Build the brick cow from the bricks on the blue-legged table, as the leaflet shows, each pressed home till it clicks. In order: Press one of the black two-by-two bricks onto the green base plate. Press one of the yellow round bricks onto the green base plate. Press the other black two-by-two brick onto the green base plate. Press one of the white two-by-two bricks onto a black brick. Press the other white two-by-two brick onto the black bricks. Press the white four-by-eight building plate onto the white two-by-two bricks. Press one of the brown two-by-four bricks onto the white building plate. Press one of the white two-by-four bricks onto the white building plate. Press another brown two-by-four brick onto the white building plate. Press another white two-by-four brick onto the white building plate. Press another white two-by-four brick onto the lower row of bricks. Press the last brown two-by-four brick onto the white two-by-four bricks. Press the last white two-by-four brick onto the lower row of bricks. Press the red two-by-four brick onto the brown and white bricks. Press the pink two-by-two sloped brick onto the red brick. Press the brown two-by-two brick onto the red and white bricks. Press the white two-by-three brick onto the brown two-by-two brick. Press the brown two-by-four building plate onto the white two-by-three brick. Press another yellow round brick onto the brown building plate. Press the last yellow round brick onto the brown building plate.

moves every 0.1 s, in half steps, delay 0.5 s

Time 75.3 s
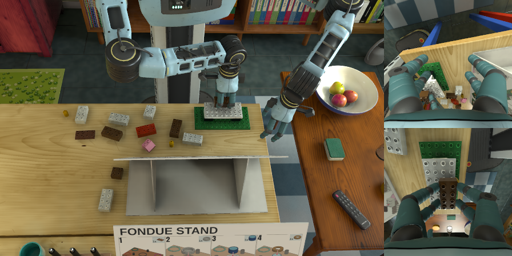C556 R532732429500600500498500600027t519479630i519522631m481522630r481479630e458671412 L567733405479598503482500402072t519544631i519456631m481456631r481543631e616665468

Rt500523490i500464481m500465482r500534482
R498502500r500534482
hold
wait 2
R496500500
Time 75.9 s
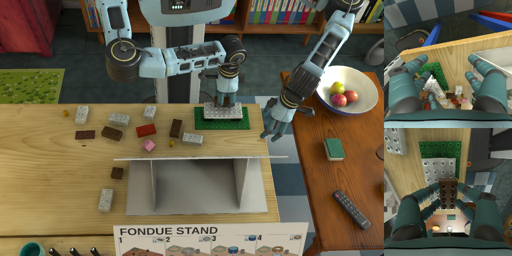C556 R532732429500600500498500600025t519480630i519521630m481521630r481480630e458671412 L567733405479598503482500402072t519544631i519456631m481456631r481543631e616665468

R496502500500498500500
R496504500
R498506500
R498508500
R498508502
R498512502
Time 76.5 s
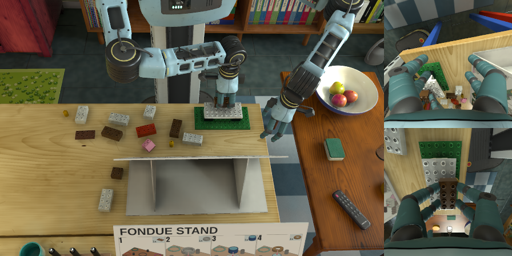C556 R532733429500600500498500600025t519480630i519521630m481521630r481480630e458671412 L567733405479598503482500402072t519544631i519456631m481456631r481543631e616665468

R498514500
R496518500
R496524500
R496524498
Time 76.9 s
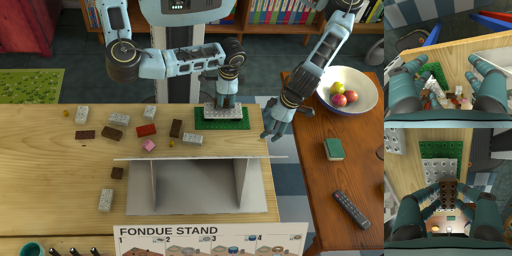C556 R532734429500600500497500600025t519480630i519521630m481521630r481480630e458671412 L567733405479598503482500402072t519544631i519456631m481456631r481543631e616665468

R496524498
R496522498
hold
hold
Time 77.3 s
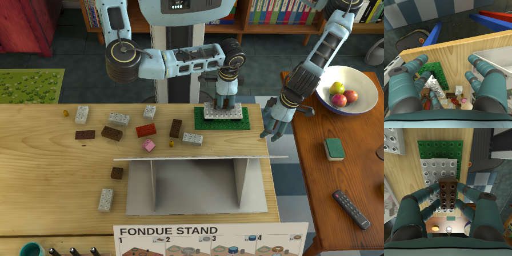C556 R532735429500600500497500600025t519480630i519521630m481521630r481480630e458672412 L567733405479598503482499402072t519544631i519456631m481456631r481543631e616665468

R496510500
R498502502t500517493i500473488m500473488r500527488
R498500502t500506498i500490497m500490497r500510497
Rt500499500i500501500m500501500r500499500
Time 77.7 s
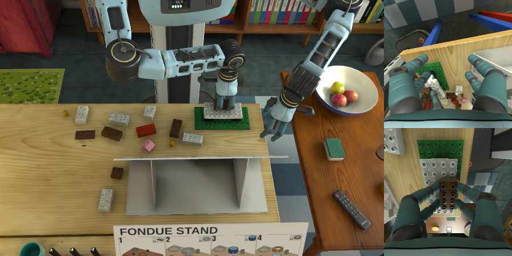C556 R532736429500600500497500600025t519480630i519521630m481521630r481480630e458672412 L567733405480598503482499402072t519544631i519456631m481456631r481543631e616665468

Rt500497500i500503500m500503500r500497500
Rt500496500i500504500m500504500r500496500
hold
hold
Rt500498500m500502500r500498500
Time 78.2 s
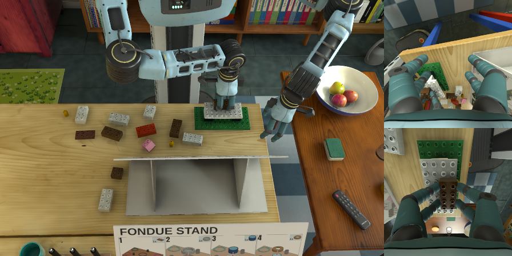C556 R532735429500600500497500600026t519480630i519522630m481521630r481479630e458672412 L567733405479598503482500402072t519544631i519456631m481456631r481543631e616666468

Rt500498501i500502501r500498501
R498490502t500498501
R492478500t500493501i500507501m500507501r500492501
R466464497t500483501i500517500m500517501r500483500
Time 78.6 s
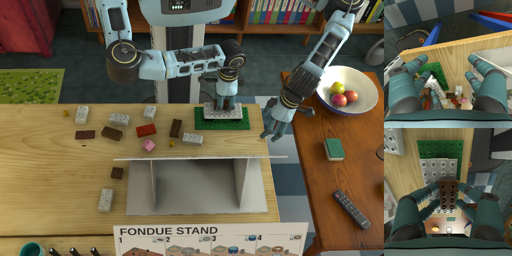C556 R532736429500600500497500600034t519475630i519526630m481525630r481475630e458672412 L567733405479598503482500402072t519544631i519456631m481456631r481543631e616665468

R430456497500500498500
R392464493500500496500t500489500m500512500e389474485
R364480492500500496500r500494500
R347496490502502494500
R343506491502502494500
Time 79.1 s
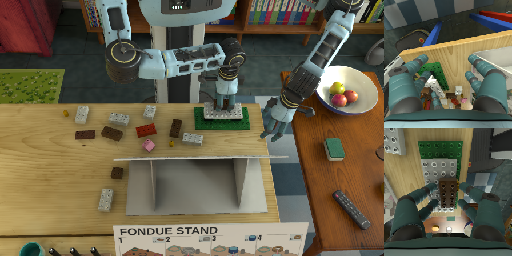C556 R531733429500600500497500600043t519470631i519530631m481529631r481471631e458672412 L568733405479598503482500402072t519544631i519456631m481456631r481543631e616665468

R341512491502502494500
R341516491502502494500
R343520487500502494500
R345526485500502494500
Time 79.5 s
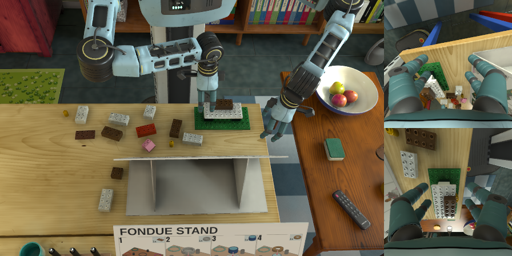C556 R513728427503600499497501600071t519456631i519543631m481543631r481457631e441668410 L567733405479598503482500402072t519544631i519456631m481456631r481543631e616666468

R345530485500502494500
R345530487500502494500
R344526495500502494500
R344518501500502492500
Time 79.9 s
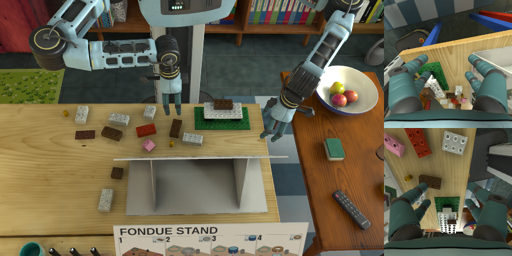C556 R487730425508600500499500600071t519456631i519544631m481544631r481456631e411667418 L567733405479598503482500402072t519544631i519456631m481456631r481543631e616666468

R344510509500502492500
R346504513500502494500e473462659
R354504514500502494500
R370508514500502494500
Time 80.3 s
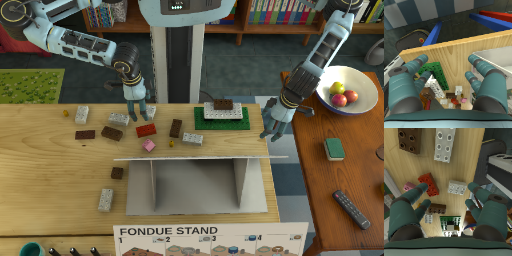C556 R460735422513599500500500600071t519456631i519544631m481544631r481456631e385664442 L567733405479598503482500402072t519544631i519456631m481456631r481543631e616666468

R394512513
R422516509500500498500
R452514506
R476510503
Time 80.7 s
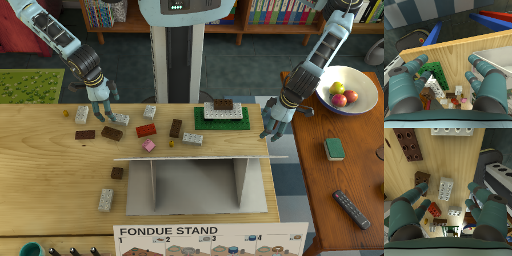C556 R434737423518598500501500600071t519456631i519544631m481544631r481456631e375656471 L567733405479598503482500402072t519544631i519456631m481456631r481543631e616666468

R492506502
hold
hold
hold
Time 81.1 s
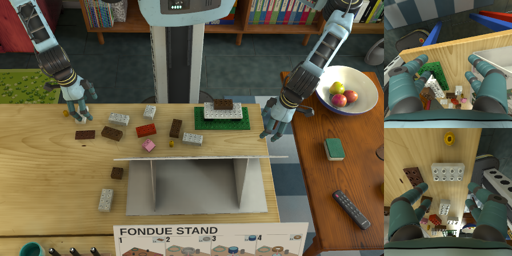C556 R417739425521598500502500600071t519456631i519544631m481544631r481456631e375652487 L567733405480598503482500402072t519544631i519456631m481456631r481543631e616666468

hold
R500500502
R502508502
R504522502500502500500
R504530502
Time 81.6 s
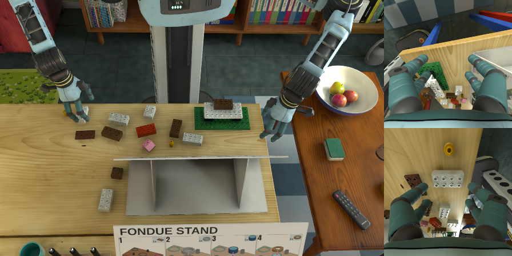C556 R415741425521598500502500600071t519456631i519544631m481544631r481456631e375652487 L567733405480598503482500402072t519544631i519456631m481456631r481543631e616666468

R504530502
R502522502
R500514502
R500508502t500511500i500489500m500489500r500511500
hold
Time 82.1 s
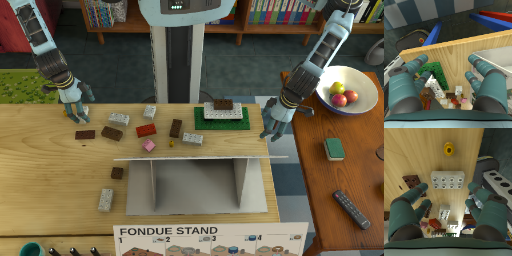C556 R415743425521598500502500600071t519456631i519544631m481544631r481456631e375652486 L567733405480598503482500402072t519544631i519456631m481456631r481543631e616666468

Rt500501500i500497500m500498500r500502500
Rt500502499i500493499m500495499r500505499
Rt500505499i500489499m500493499r500507499
Ri500490499
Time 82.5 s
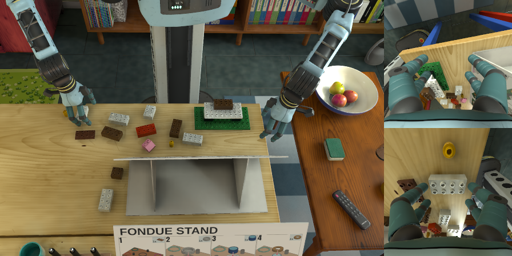C556 R415747425521598500502500600071t519456631i519544631m481544631r481456631e375653483 L567733405480598503482500402072t519544631i519456631m481456631r481543631e616666468

R502492502t500509499i500488499m500491499r500509499
R502484502t500510499i500487499
R520468495498504500500e500502508
R551452486498510500500e500508492
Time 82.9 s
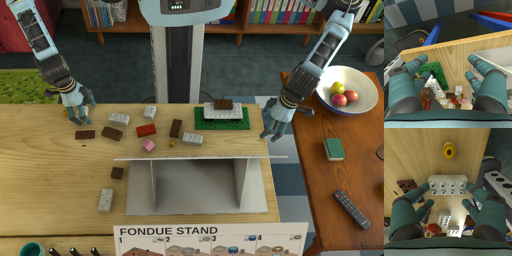C556 R415747425521598500502500600060t519461631i519538631m481536631r481464631e375653483 L567733405480598503482500402072t519544631i519456631m481456631r481543631e616666468

R589450476500524500500e496518464
R623460467500544500500
R642474460500562500500
R652482459500574498500
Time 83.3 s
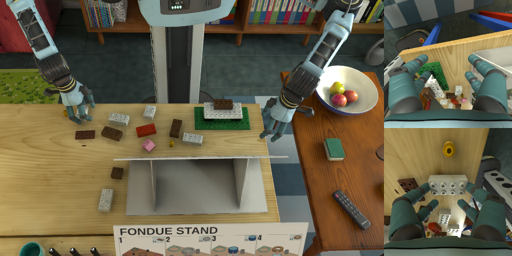C556 R416746425521598500503500600059t519463631i519538631m481527630r481473630e375652484 L567733405480598503482500402072t519544631i519456631m481456631r481543631e616666468

R654486459500578498500
R656488461498578498500
R658488461498578498500e587536322
R659486463498580498500e615530327
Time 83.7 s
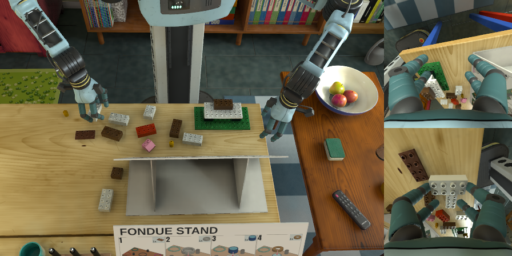C556 R431738420519598496520500598059t519463631i519538631m481526630r481474630e375655479 L567733405480598503482500402072t519544631i519456631m481456631r481543631e616666468

R659484467498580498500
R659482475498580498500
R662478489498578498500
R660474505498578498500
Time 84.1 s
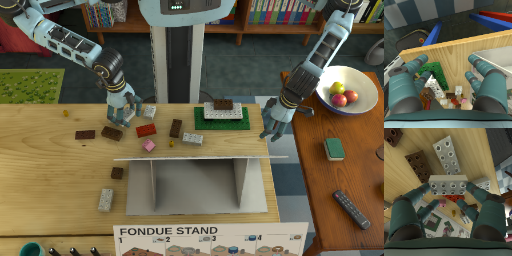C556 R457736413515598488560500580059t519463631i519538631m481525630r481474630e379661452 L567733405480598503482500402072t519544631i519456631m481456631r481543631e616666468

R659472519498570498500e679516434
R655470531498554498500
R648474540500536498500
R636482542
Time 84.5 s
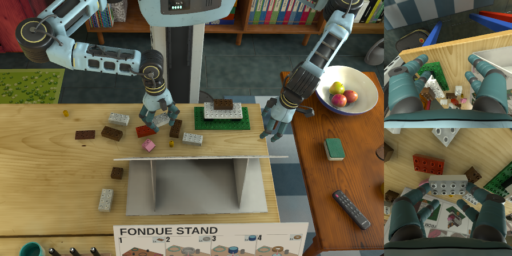C556 R484734407508598482590501544059t519463631i519538631m481525630r481474630e401666424 L567733405480598503482500402072t519544631i519456631m481456631r481543631e616665468

R614496537
R583512528
R551520518
R524520509
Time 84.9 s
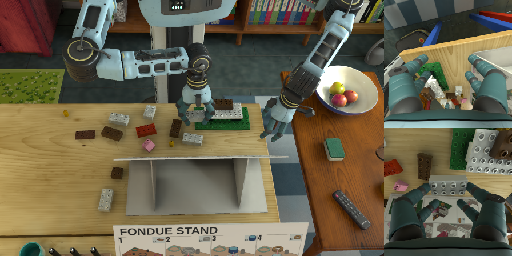C556 R512729409500598479600501507059t519463631i519538631m481525630r481474630e432670411 L567733405480598503482500402072t519544631i519456631m481456631r481543631e616665468

R508516504
hold
hold
R496500500
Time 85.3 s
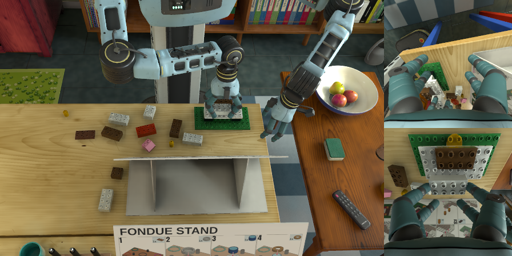C556 R531729415500598479600501502059t519463631i519538631m481525630r481474630e454671412 L568733405479598503482500402072t519544631i519456631m481456631r481543631e616666468

hold
hold
Rt500511499i500481497m500495499r500505499
R498500502t500522496i500465491m500479493r500521493
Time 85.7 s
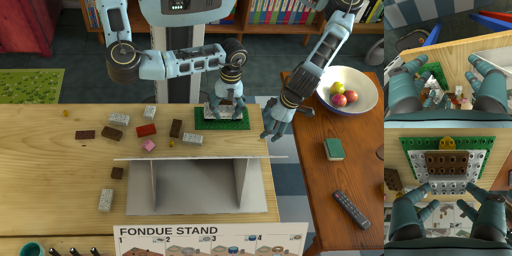C556 R533731416500598479600500502059t519463631i519538631m481525630r481474630e458673413 L567733405479598503482500402072t519544631i519456631m481456631r481543631e616666468

R498502502t500533490i500450479m500465483r500535483
Rt500535488i500448476m500467482r500533482
Rt500539486i500445473m500477486r500523486
Rm500482490r500518490
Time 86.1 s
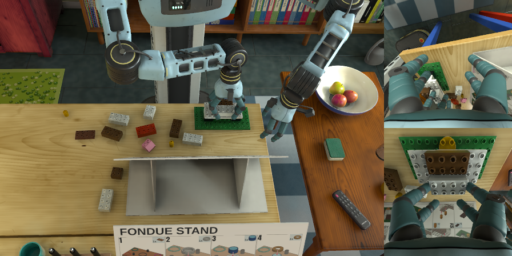C556 R533731416500598479600500502059t519463631i519538631m481525630r481474630e458673412 L567733405479598503482500402072t519544631i519456631m481456631r481543631e616666468

hold
Rm500482489r500518489
hold
hold
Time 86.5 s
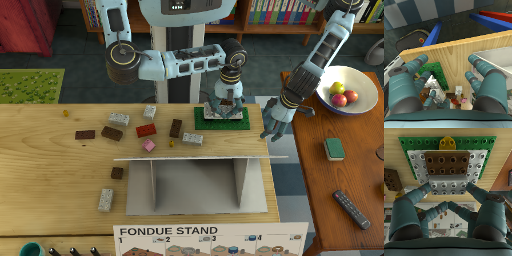C556 R533732416500598479600500502056t519465630i519538631m481505624r481495624e458673413 L567733405479598503482500402072t519544631i519456631m481456631r481543631e616666468

R496500504
R494502508500500498500
R494504508
R496506506
R498506502
R498508502
R498510502
R498514502
R496516502
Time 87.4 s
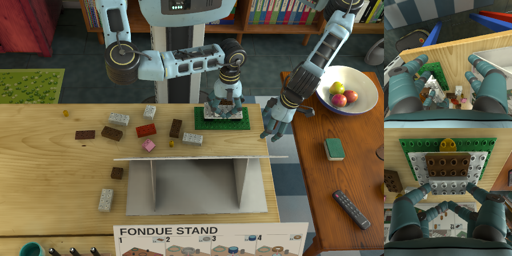C556 R532732417501598479600500502056t519465630i519538631m481505624r481495624e457674413 L567733405479598503482500402072t519544631i519456631m481456631r481543631e616666468

R496520500
R496524500
R496524500
hold
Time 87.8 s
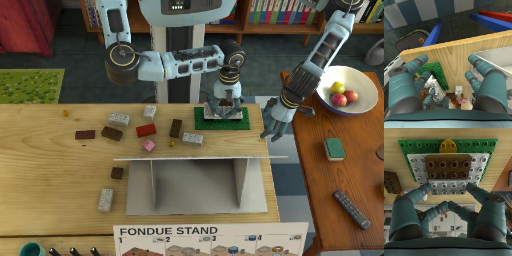C556 R532734417501598480600499502056t519465630i519537631m481505624r481495624e457674413 L567733405479598503482500402072t519544631i519456631m481456631r481543631e616666468

hold
R498510500 L500490500
R498502502t500529492i500455484m500486492r500514492 L500476502
R498500502t500510499i500483498m500495498r500505498 L496444506
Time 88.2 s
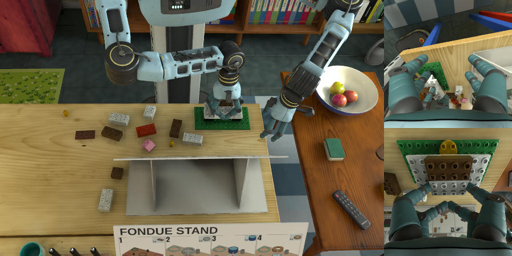C556 R532735417501598480600499502056t518465630i519538631m481505624r481495624e457675413 L567733405479598503482499402072t519544631i519456631m481456631r481543631e616666468

R498500502t500499500i500501500m500501500r500499500 L493412514
R498492502t500497500i500503500m500503500r500497500 L489384522
R494480502498500502500t500496500i500505500m500505500r500496500e500484496 L479374529
R470462501t500486500i500514500m500529505r500471505e480476491 L449392534502502500500
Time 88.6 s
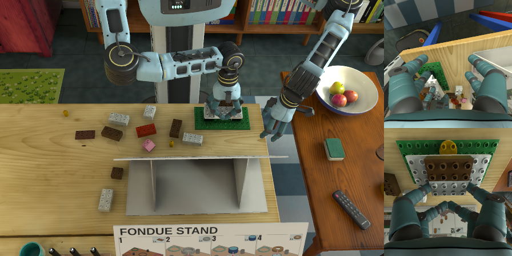C556 R532735417502598480600498502056t518466630i519538631m481505624r481495624e456675413 L567733405480598503482500402072t519544631i519456631m481456631r481543631e616665468

R438450501t500488500m500532506r500469506e447474486 L413422536
R398460498500498500500t500495501i500507500m500529505r500471505e405478486 L383466533
R370478498500492500500t500503501i500498500m500517502r500483502e374484493 L367504528502500500500
R352496496500476500500i500493500m500509501r500491501e346482507 L363532524
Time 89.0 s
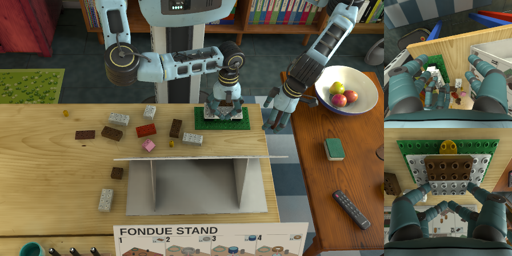C556 R532734417501598480600499502061t518463630i519540631m481507625r481493625e457675413 L567720406479598503482499402072t519544631i519456631m481456631r481543631e618661470

R348506495500458502500i500493500r500495500e333484525 L365548520
R345510489500444502500e322478548 L367556518
R347510481500436502500 L367560516e423518429
R349510470500432502500m500501500 L368562512e413524432
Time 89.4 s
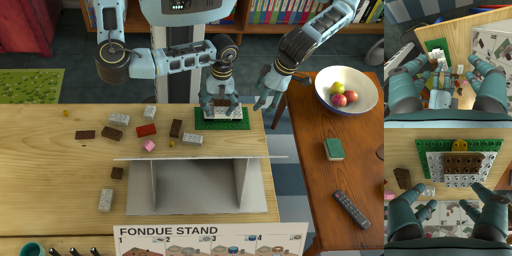C556 R524728417501598479600500503084t518451631i519552631m481535630r481466630e449671411 L555705412480598503482499402072t519544631i519456631m481456631r481543631e616656467

R354508458500432502500 L368564508
R359506444500432502500 L372568501
R365504434500430502500 L378570495498498502500
R373502421498430502500 L389572489
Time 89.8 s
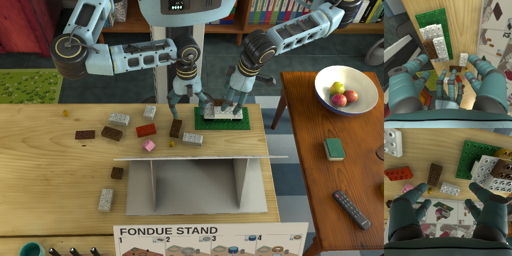C556 R499728415506598479597499523074t518455632i519545631m481543631r481457631e421668414 L532712415480598504482501402072t519544631i519456631m481456631r481543631e606658455

R380500411498430502500 L403570486
R392500399498430502500 L429564487
R405500386498430502500 L452552490
R427500373498432500500 L476536495
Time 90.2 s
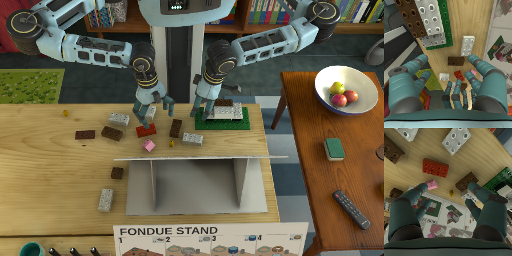C556 R474729408513598484580499559073t518456632i519545631m481543631r481456631e393663432 L509723416480598505482501402072t519544631i519456631m481456631r481543631e590663444

R450502364498434500500 L490522498
R482504359498448500500e570508409 L500510500
R508508358498464502500e594510396 L502506500
R524518369
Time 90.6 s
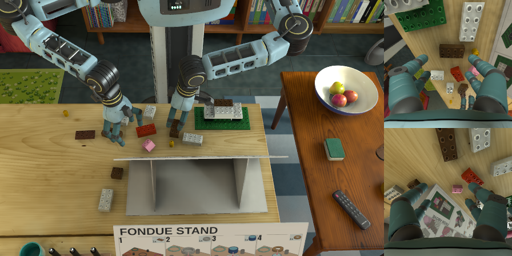C556 R452730393518598490550499587073t518456632i519545631m481544631r481456631e383661444 L492735414480598505483501402072t519544631i519456631m481456631r481544631e574670439

R529530387496492502500
R525542419
R518546449
R511536476
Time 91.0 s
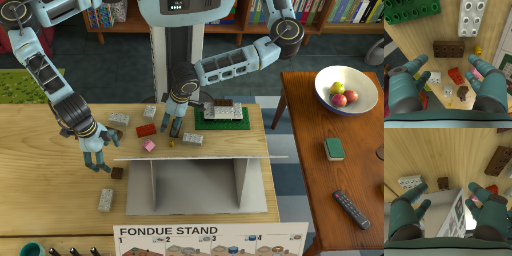C556 R442731371522598498514498599073t518456632i519545631m481544631r481456631e390662435 L488740413480598504483500402072t519544631i519456631m481456631r481544631e570672438

R508522492
R506510500
R506504504
hold
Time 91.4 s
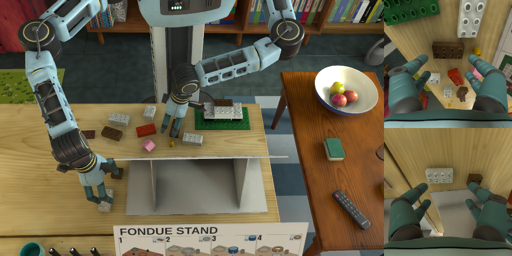C556 R445735350522598500506499600073t518456632i519545631m481544631r481456631e406665420 L488741413479598504483500402072t519544631i519456631m481456631r481544631e570672438

hold
R502500502
hold
hold
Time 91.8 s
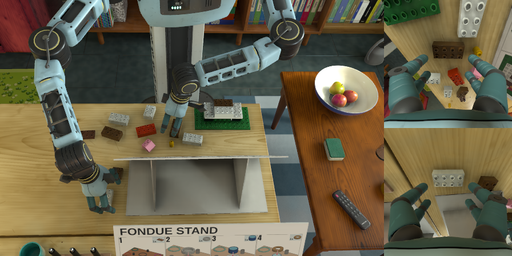C556 R446740346521598499506500600073t518456632i519545631m481544631r481456631e411668418 L488741413479598504483500402072t519544631i519456631m481456631r481544631e570672438

hold
hold
R502496504 L502498504
R504496504 L504498504
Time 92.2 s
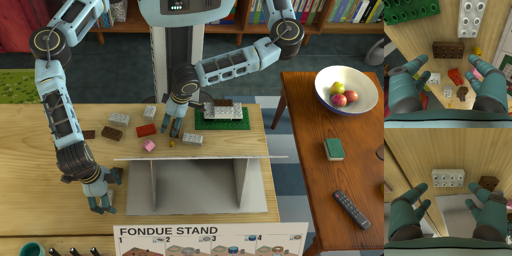C556 R446741346521598499506500600073t518456632i519545631m481544631r481456631e411668418 L488741413479598504483500402072t519544631i519456631m481456631r481544631e570672438

R504496504
hold
hold
L502500502
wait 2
L498502502500502500500
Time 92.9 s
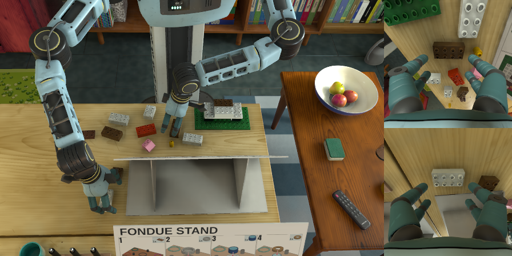C556 R447741347521598499506500600073t518456632i519545631m481544631r481456631e411668418 L489741413479598504483500402072t519544631i519456631m481456631r481544631e570672438

L496508502500504500500
L496516502
L498524502
L500526502
L502524502
L502516502
L502510502t500494500i500506500m500505500r500494500
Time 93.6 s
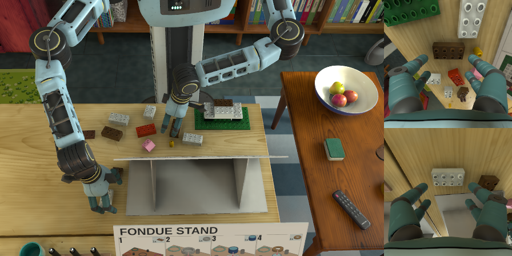C556 R447741347521598499506500600073t518456632i519545631m481544631r481456631e411668418 L488741413480598504482500402072t519544631i519456631m481456631r481544631e570673438

Lt500499500i500502500m500502500r500497500
L500502504t500495500i500508500m500508500r500492500
Lt500495500i500505500m500505500
Li500505500
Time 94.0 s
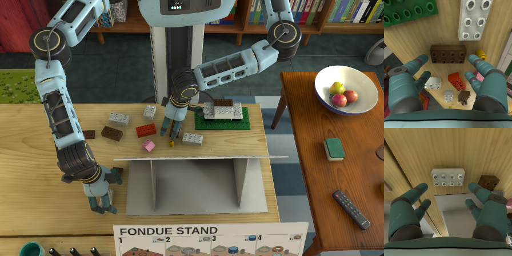C556 R447741347521598499506500600073t518456632i519545631m481544631r481456631e411668418 L488745413480598504481500402072t519544631i519456631m481456631r481544631e569675439

Lt499500500i500501500m500505500r500495500
Lt500499500i500503500m500502500r500498500
Lt500495499i500509499m500507499r500493499
L502496502t500492499i500512499m500509499r500491499
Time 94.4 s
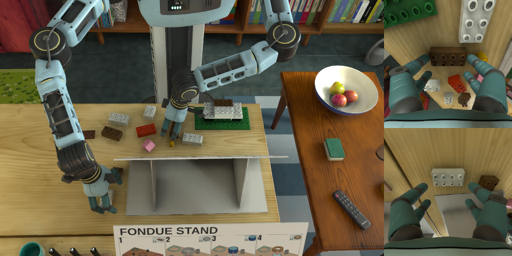C556 R447741347521598499506500600073t518456632i519545631m481544631r481456631e411668418 L488747413480598504481500402066t519541631i519459631m481459631r481540631e569675439

L502488502i500511499
L504474502500498500500t500491499i500513499m500507499r500493499
L516442509500494500500
L537412516500488500500
